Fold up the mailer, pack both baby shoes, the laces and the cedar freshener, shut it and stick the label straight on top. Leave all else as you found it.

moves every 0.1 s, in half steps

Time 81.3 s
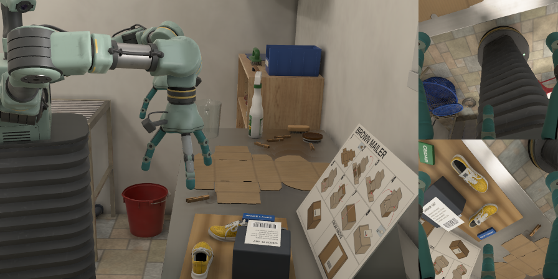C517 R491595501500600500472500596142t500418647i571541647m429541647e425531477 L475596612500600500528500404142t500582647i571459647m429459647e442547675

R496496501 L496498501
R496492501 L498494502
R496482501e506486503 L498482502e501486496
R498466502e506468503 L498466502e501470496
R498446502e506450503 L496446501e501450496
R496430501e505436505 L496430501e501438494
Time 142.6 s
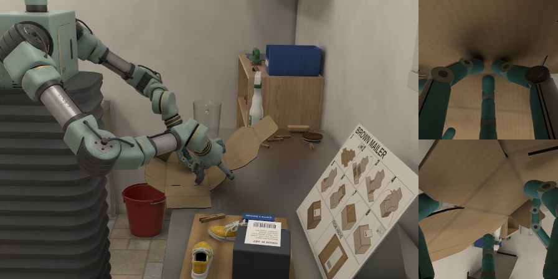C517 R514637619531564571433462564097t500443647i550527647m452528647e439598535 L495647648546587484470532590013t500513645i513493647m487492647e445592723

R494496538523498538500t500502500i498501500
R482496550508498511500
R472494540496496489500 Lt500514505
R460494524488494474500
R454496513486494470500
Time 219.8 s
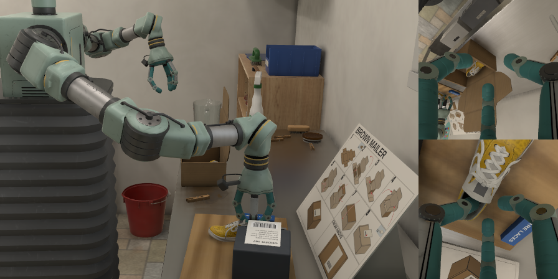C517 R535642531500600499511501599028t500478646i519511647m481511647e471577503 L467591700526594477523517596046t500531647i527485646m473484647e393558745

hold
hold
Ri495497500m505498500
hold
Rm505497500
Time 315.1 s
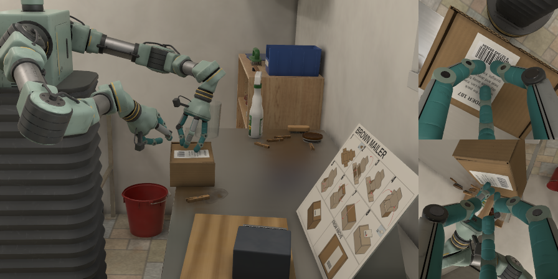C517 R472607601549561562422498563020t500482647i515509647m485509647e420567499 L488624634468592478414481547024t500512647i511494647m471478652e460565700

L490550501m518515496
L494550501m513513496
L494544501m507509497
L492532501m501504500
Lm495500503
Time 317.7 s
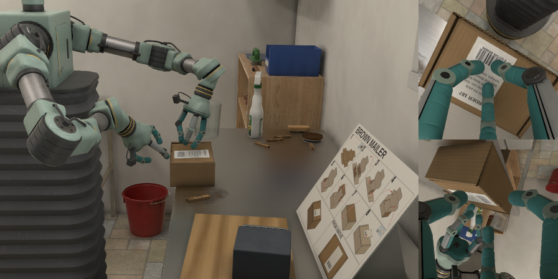C517 R467622608548565559426493567059t500463647i532519647m468518647e421581506 L487621634466591478414480547025t500512647i511492648m469482653e461563701

R463576602494532515500 Lm518511494
R470570607494536515500 Li500501499m518511493
R482562610494540513500 L500496502
R495554615494542511500 L504498501m505503498
R514538599495536505500 L508500501
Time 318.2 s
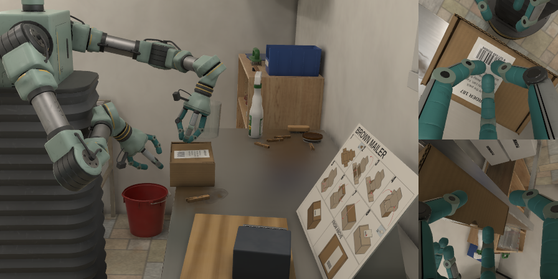C517 R462638630554572543447489584060t500462647i533519647m467519647e425608533 L487619634466591478414479547009t500512646i510494646m489493647e461561700

R534524574 L510500501
R548512542 L512500502
R554504520 L512500500
R555500508 L512502498
R554498502500500500500 L510502498
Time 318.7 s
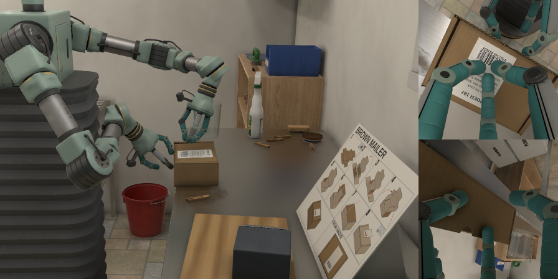C517 R470640638557573538453490588060t500462647i533519647m467519647e429613548 L490619634466591478414479547009t500512646i510494646m490494647e461561698

R554496502 L510502498
R552496504 L510500499
R540496502 L508500501
hold
R510498501
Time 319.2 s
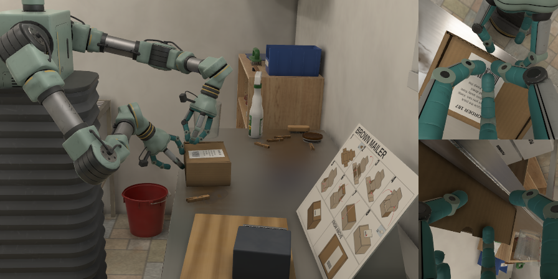C517 R480640638556573538453490588060t500462647i533519647m468519646e433609548 L492620633466591478414479547009t500512646i510494646m490494647e462561696

hold
hold
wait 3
L500498500
hold
L500498500
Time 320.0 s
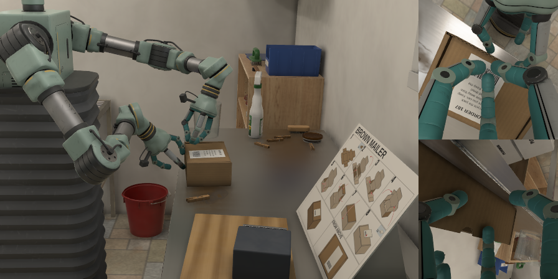C517 R480640638556573538453490588060t500462647i533519647m467519646e434609548 L493620633466591478414479547009t500512646i510494646m490494647e462561696

hold
Rm499500501
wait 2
L500516502
L502534502
Rm498500500 L502546502
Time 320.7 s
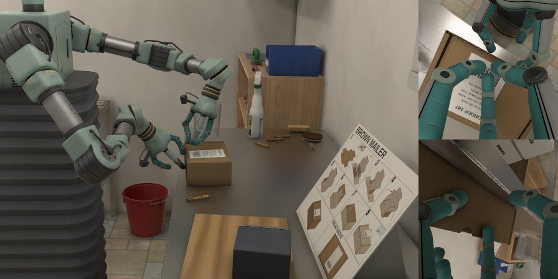C517 R480640638556573538453490588060t500462647i533519647m467519647e434609548 L493621633466591478414480547009t500512646i510494646m490494647e461563695

L500546502
L498540502
Rm499499499 L496534501
L496530499
L496526499
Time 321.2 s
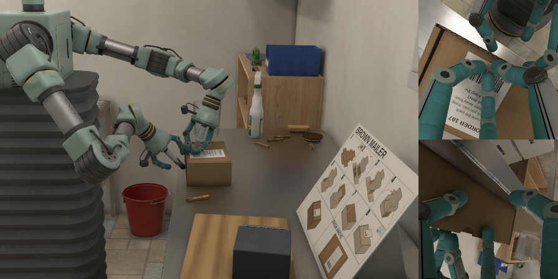C517 R480640638556573538453490588060t500462647i533519647m467519646e434609548 L494629633466591478414480547006t500512646i510494646m493496644e460567693

L494524499m496498503
Rm500501500 L494520501m493495505
Lt500499499i499499500m495496503
Lt500494497i493502497m501500500
Lt500493497i492503496m502500499
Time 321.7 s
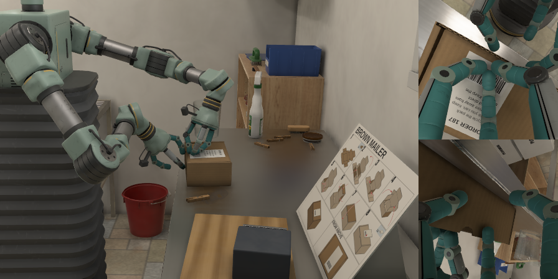C517 R480640638557573538453490588060t500462647i533519647m467519646e434609548 L494630633467591477414480547003t500513646i511496645m496499642e460568692

Lt500492497i491503496m503501499
Lt500492497i491503496m504501498
Lt500492496i490504495m505502497
L495520503t500491496i489505495
L495524503t500490495i488505494m506503496
L495526503t500489495i487506494m507504496
Li486506492m508504495
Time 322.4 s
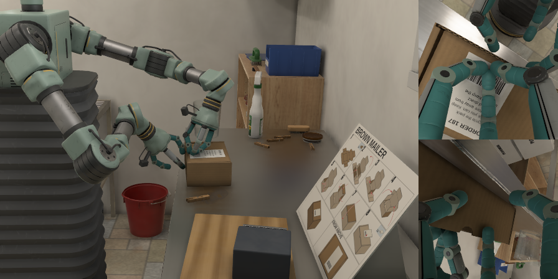C517 R480640638557573538453490588060t500462647i533519647m467519646e434609548 L494630633466591477414480547000t500512645i509496644m497499642e460568691

R500498500 Lt500488494i485507492m509504495
Lt500487493i484507491m509505494
L495508503t500486493i483508490m510505493
L493474503
L495438503t500484492i482509489m512506492
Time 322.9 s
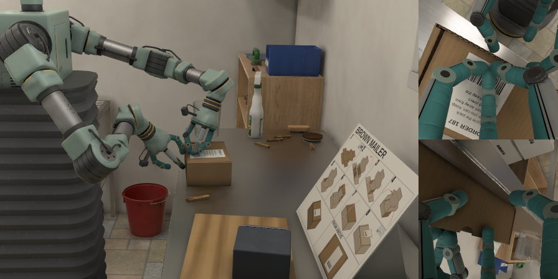C517 R480640638557573538453490588060t500462647i533519647m467519646e434609548 L494630633466591477414479547000t500511645i509496644m498500642e460568691

L495402503i482509488m513507490
L494398501t500503502i503497503m492495505
L491430503
L493464503
hold
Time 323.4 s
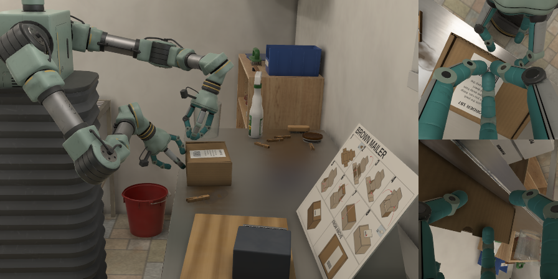C517 R480640638557573538453490588060t500462647i533519647m467519646e434609548 L493616633466591478414480547005t500511646i510495646m492496646e462559696

hold
hold
hold
hold
hold
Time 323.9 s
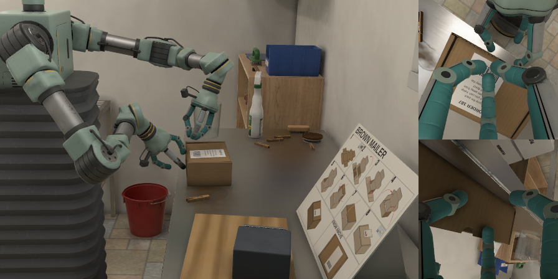C517 R480640638556573538453490588060t500462647i533519647m467519646e434609548 L493616633466591478414479547008t500512647i510494647m490494647e462559696

L494498501
hold
hold
hold
hold
R471490492 L498462526t500508500i507496500m493496500
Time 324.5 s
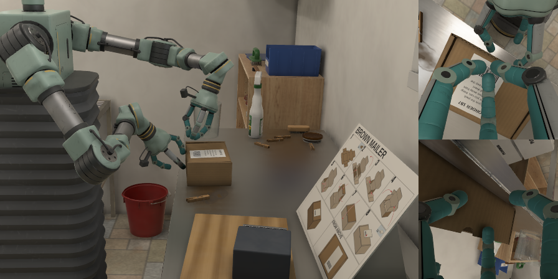C517 R480640638556573538453490588060t500462647i533519647m467519646e434609548 L493616633466591478414479547008t500512647i511494647m490494647e462559696

R449480476500498500500 L500430553t500517500i514491500m486491500
R439464446504486501500 L499412587t500523500i521488500m479488500
R450450416506474499500 L492418610t500524500i522487500m478487500
R474440391510466499500 L483436627
R492436377512464498500 L478452634
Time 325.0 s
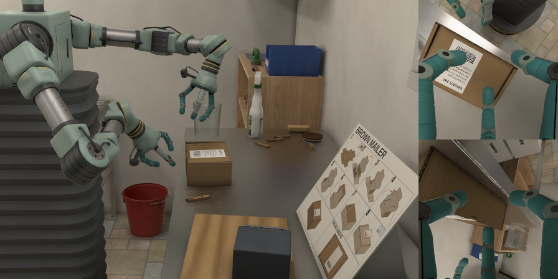C517 R471633625551572547443487581060t500462647i533519647m467519646e430603532 L492602651467592478414480547066t500542647i535480647m465480647e461550710

R507434372510466498500 L474468634
R515434373509468497500 L473478629
R519438384507474497500 L477488612
R519444402506482499500 L483494588
R514460435506490499500 L490496555
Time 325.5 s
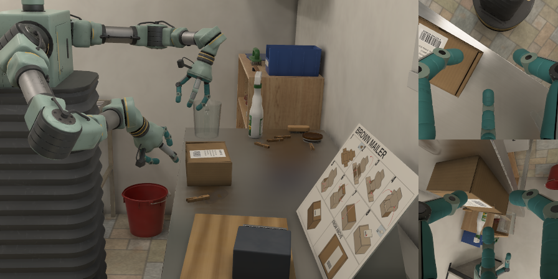C517 R475622603542568560429484568060t500462647i533519647m467519646e422577504 L488599673466591477414480547070t500543647i537479647m463479647e453547730

R507476465 L494498529
hold
hold
hold
hold
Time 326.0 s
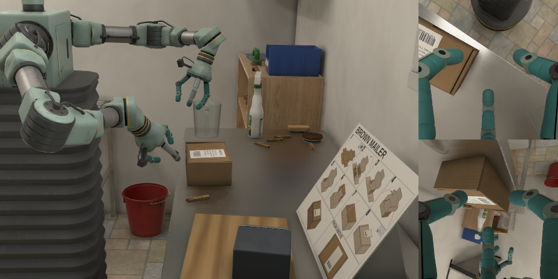C517 R476620600541567561428483567060t500462647i533519647m467519646e420572501 L488599676466591478414479547070t500543647i537479647m463479647e452547732

hold
hold
R496498501
hold
R496498501
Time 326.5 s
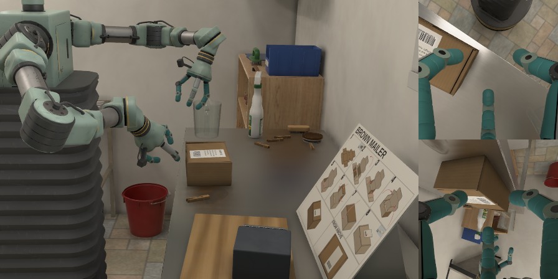C517 R475620600542567561428483567060t500462647i533519647m467519646e420572501 L488599676466591478414479547070t500543647i537479647m463479647e452547732

hold
hold
hold
hold
hold
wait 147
done
